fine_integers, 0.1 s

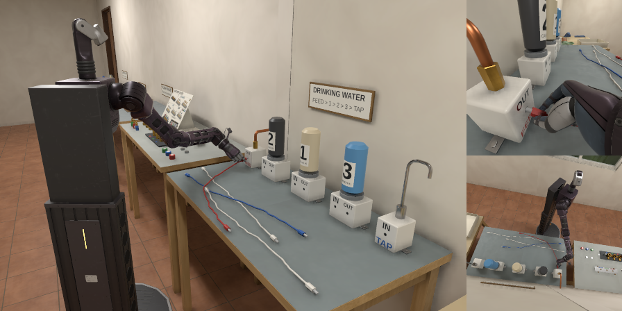R 423 -596 47, 29 -59 -75, -90 -43 -1, 4, tips 14 27 105, 13 49 105, 5 38 53, -9 36 47, -18 35 42. Base. Camera -1267 -604 636, 95 3 -32, 3 -100 -1
42303,-59598,4663,22335,-14099,8438,391,1354,2656,10454,1328,4852,10527,524,3763,5259,-869,3585,4655,-1841,3536,4234,0,0,0

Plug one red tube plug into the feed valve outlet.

42520,-59759,5300,22980,-14974,6659,0,2075,5666,9045,1892,2263,9125,521,3769,5258,-879,3600,4621,-1811,3537,4239,-12,-9,-2
